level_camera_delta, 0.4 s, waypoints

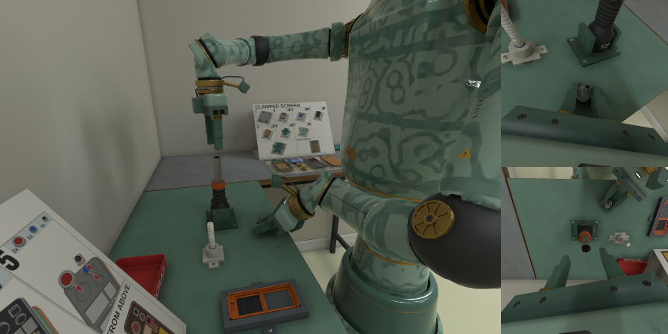R -97 143 607, 1 100 -1, 42 -1 -91, 55. L 16 359 541, -70 63 33, 43 0 90, 25. Base. Camera 374, -1 33 94, 100 2 0

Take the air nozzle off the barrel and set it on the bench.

R500500500 L500502501499500499521 B500500500
